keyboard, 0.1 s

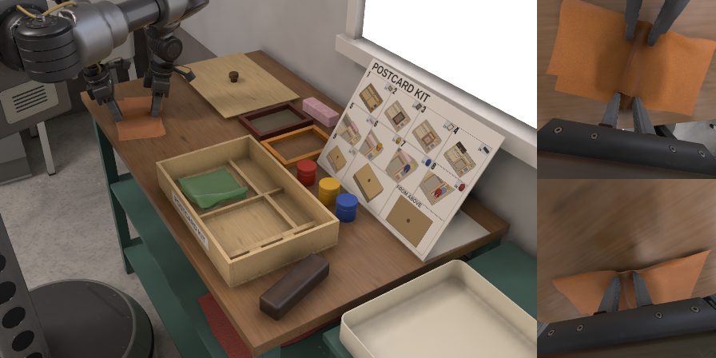R -342 827 1487, -25 97 -6, 23 0 -97, 23. L -446 827 1461, 26 96 6, 23 0 -97, 23. Base. Camera 842, 0 59 81, 100 0 0

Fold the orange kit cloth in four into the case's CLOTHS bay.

R> d1 w1 x8 L> d1 x8
